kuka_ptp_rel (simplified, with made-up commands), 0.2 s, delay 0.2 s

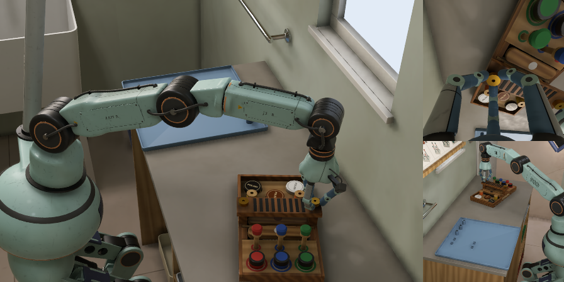R joints 36 53 30 6 88 167, 536 -394 106, 0 0 -100, -92 39 0, 21, tips 0 -18 145, 17 8 146, -16 9 145. Torso joints 164. Base. Camera -55 -1416 1189, 24 75 -61, 95 -30 0

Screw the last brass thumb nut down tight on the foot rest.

PTP_REL {A1 -0.07, A2 -0.03, A3 0.08, A4 -0.01, A5 -0.05, A6 0.06}
GRIP(5.6)
SET_index({index_x 0.7, index_y 1.1, index_z 0.5})
SET_middle({middle_x -1.1, middle_y 0.4, middle_z 1.0})
